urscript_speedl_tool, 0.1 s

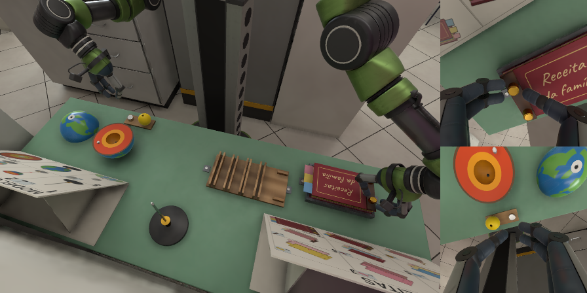R -353 507 545, 0 100 0, -89 0 45, 17, tips 0 -18 145, 12 16 146, -12 16 146. L 409 602 217, 1 100 1, -66 0 75, 25, tips 0 22 130, 12 -21 131, -12 -21 131. Base. Camera 653, -1 83 55, 100 1 0

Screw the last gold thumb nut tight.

speedl(in_tool([0.000, 0.000, 0.000, 0.00, 0.00, 0.00]), a=5) # right
rq_move(220) # right
set_thumb([0.000, 0.000, 0.000]) # right
set_index([0.000, 0.000, 0.000]) # right
set_middle([0.000, 0.000, 0.000]) # right
speedl(in_tool([-0.002, -0.001, 0.004, 0.04, -0.05, -2.10]), a=5) # left
rq_move(204) # left
set_thumb([0.000, 0.000, 0.000]) # left
set_index([0.000, 0.000, 0.000]) # left
set_middle([0.000, 0.000, 0.000]) # left
set_base([0.000, 0.000, 0.00])
